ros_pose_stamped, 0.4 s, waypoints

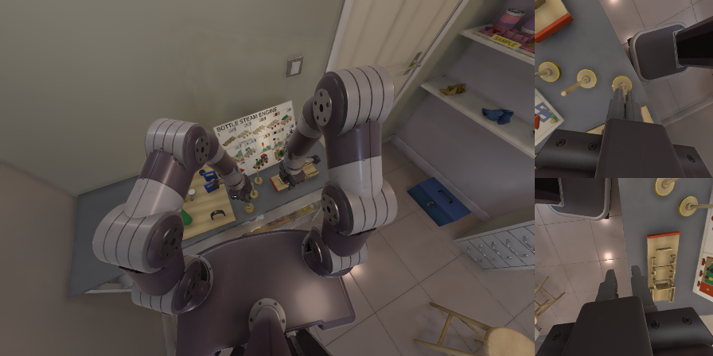R 342 -170 203, 1 -1 -100, 95 31 0, 24. L 348 9 123, -11 -20 -97, -91 42 2, 6. Base. Camera 9 -14 837, 51 -10 -85, -19 -98 0
right_pose: {position: {x: 0.3415, y: -0.1705, z: 0.2029}, orientation: {x: 0.588, y: 0.809, z: 0.000, w: 0.004}}
right_gripper: {position: 0.0237}
left_pose: {position: {x: 0.3481, y: 0.0089, z: 0.1228}, orientation: {x: 0.534, y: -0.837, z: 0.056, w: 0.104}}
left_gripper: {position: 0.0059}
base: {forward: 0.0000, left: 0.0000, turn_left: 0.000}

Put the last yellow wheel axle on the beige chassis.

right_pose: {position: {x: 0.3418, y: -0.1704, z: 0.2028}, orientation: {x: 0.588, y: 0.809, z: 0.000, w: 0.004}}
left_pose: {position: {x: 0.3481, y: 0.0109, z: 0.1148}, orientation: {x: 0.534, y: -0.837, z: 0.058, w: 0.107}}
left_gripper: {position: 0.0000}
base: {forward: 0.0000, left: -0.0001, turn_left: 0.000}
